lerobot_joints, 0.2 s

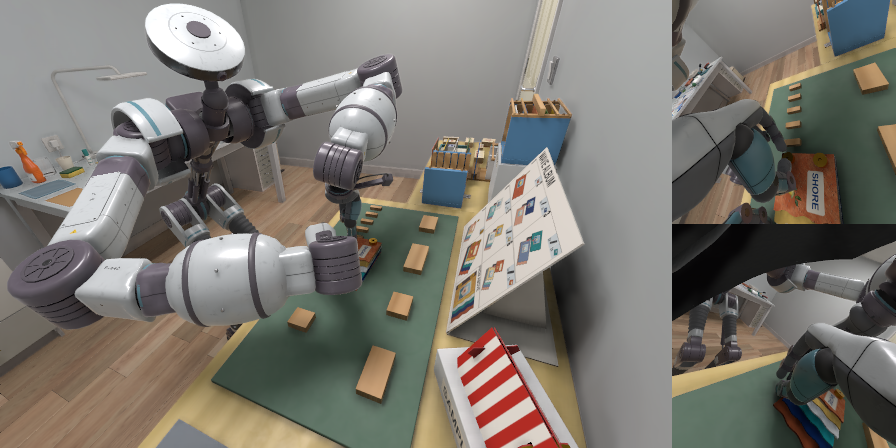R joints 110 45 -77 89 140 -92 -89, 645 -124 37, -30 30 -91, -63 65 42, 4, tips 21 46 153, 29 71 155, 6 70 154. L joints 140 17 -107 96 115 -106 -156, 653 -2 55, 5 -6 -100, 62 -78 8, 8, tips 25 -35 134, 28 -71 137, 9 -56 79. Torso joints 275. Camera 1048 -541 506, -54 65 -53, 80 60 -7
{"right_j1.pos": 110.0, "right_j2.pos": 44.8, "right_j3.pos": -76.9, "right_j4.pos": 89.1, "right_j5.pos": 140.3, "right_j6.pos": -92.0, "right_j7.pos": -89.0, "right_grip.pos": 3, "right_thumb_x.pos": 21.1, "right_thumb_y.pos": 46.0, "right_thumb_z.pos": 153.2, "right_index_x.pos": 29.4, "right_index_y.pos": 70.6, "right_index_z.pos": 154.6, "right_middle_x.pos": 5.8, "right_middle_y.pos": 70.5, "right_middle_z.pos": 154.0, "left_j1.pos": 140.2, "left_j2.pos": 16.8, "left_j3.pos": -106.9, "left_j4.pos": 96.0, "left_j5.pos": 115.3, "left_j6.pos": -105.9, "left_j7.pos": -155.6, "left_grip.pos": 7, "left_thumb_x.pos": 24.7, "left_thumb_y.pos": -35.0, "left_thumb_z.pos": 133.9, "left_index_x.pos": 27.7, "left_index_y.pos": -71.1, "left_index_z.pos": 136.9, "left_middle_x.pos": 8.8, "left_middle_y.pos": -56.1, "left_middle_z.pos": 78.7, "t1.pos": 275.0}

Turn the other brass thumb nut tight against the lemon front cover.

{"right_j1.pos": 110.2, "right_j2.pos": 44.8, "right_j3.pos": -76.8, "right_j4.pos": 89.2, "right_j5.pos": 140.4, "right_j6.pos": -92.0, "right_j7.pos": -88.9, "right_grip.pos": 4, "right_thumb_x.pos": 20.9, "right_thumb_y.pos": 45.8, "right_thumb_z.pos": 153.2, "right_index_x.pos": 29.4, "right_index_y.pos": 70.1, "right_index_z.pos": 154.7, "right_middle_x.pos": 5.8, "right_middle_y.pos": 69.8, "right_middle_z.pos": 154.0, "left_j1.pos": 140.3, "left_j2.pos": 19.4, "left_j3.pos": -106.5, "left_j4.pos": 94.2, "left_j5.pos": 122.6, "left_j6.pos": -99.2, "left_j7.pos": -136.6, "left_grip.pos": 15, "left_thumb_x.pos": 24.7, "left_thumb_y.pos": -29.0, "left_thumb_z.pos": 133.9, "left_index_x.pos": 25.7, "left_index_y.pos": -82.1, "left_index_z.pos": 134.9, "left_middle_x.pos": 8.8, "left_middle_y.pos": -54.1, "left_middle_z.pos": 87.7, "t1.pos": 273.5}
